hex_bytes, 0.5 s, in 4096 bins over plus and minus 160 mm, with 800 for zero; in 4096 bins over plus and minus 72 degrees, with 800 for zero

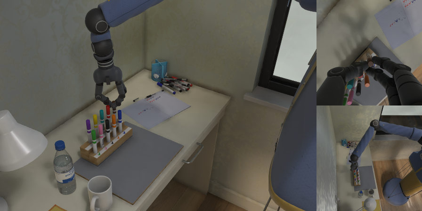R -165 749 1131, 9 99 6, 99 -10 13, 0, tips 0 -12 175, 15 15 178, -15 1 175. Base. Camera 922, 2 56 83, 100 -3 0

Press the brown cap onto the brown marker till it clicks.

81181E6F0800800800FFF800800800800800800800800800800800800
